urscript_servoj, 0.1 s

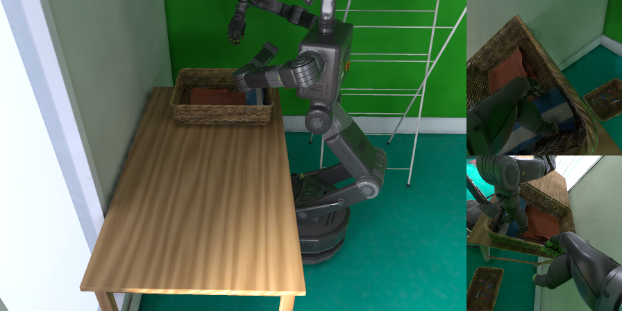R joints 83 49 -61 73 107 -96 -65, 515 -294 242, 0 -8 -100, -3 100 -8, 55, tips 15 12 125, 21 82 126, 4 82 126, -13 82 122, -27 84 109. L joints 68 -13 -88 82 37 -102 113, 387 -179 59, -11 -12 -99, -92 -35 15, 78, tips 15 0 125, 21 -93 126, 4 -93 125, -13 -94 122, -27 -92 108. Torso joints 271. Base. Camera -276 1598 1080, 32 -72 -62, -92 -40 0
servoj([1.4528, 0.8537, -1.0685, 1.2656, 1.8734, -1.6771, -1.1401]) # right
rq_move(109) # right
set_thumb([0.015, 0.012, 0.125]) # right
set_index([0.021, 0.082, 0.126]) # right
set_middle([0.004, 0.082, 0.126]) # right
set_ring([-0.013, 0.082, 0.122]) # right
set_little([-0.027, 0.084, 0.109]) # right
servoj([1.1849, -0.2355, -1.5391, 1.4330, 0.6383, -1.7817, 1.9710]) # left
rq_move(48) # left
set_thumb([0.015, 0.000, 0.125]) # left
set_index([0.021, -0.093, 0.126]) # left
set_middle([0.004, -0.093, 0.125]) # left
set_ring([-0.013, -0.094, 0.122]) # left
set_little([-0.027, -0.092, 0.108]) # left
set_torso([0.271])
set_base([0.000, 0.000, 0.0000])

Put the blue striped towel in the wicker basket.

servoj([1.4515, 0.8532, -1.0690, 1.2648, 1.8729, -1.6761, -1.1411]) # right
rq_move(108) # right
set_thumb([0.015, 0.013, 0.125]) # right
set_ring([-0.012, 0.083, 0.122]) # right
servoj([1.2495, -0.2282, -1.5536, 1.4489, 0.7191, -1.7738, 1.9963]) # left
rq_move(36) # left
set_thumb([0.015, 0.003, 0.125]) # left
set_index([0.021, -0.096, 0.126]) # left
set_middle([0.004, -0.096, 0.125]) # left
set_ring([-0.013, -0.097, 0.122]) # left
set_little([-0.028, -0.097, 0.106]) # left
set_base([0.000, 0.000, 0.0001])
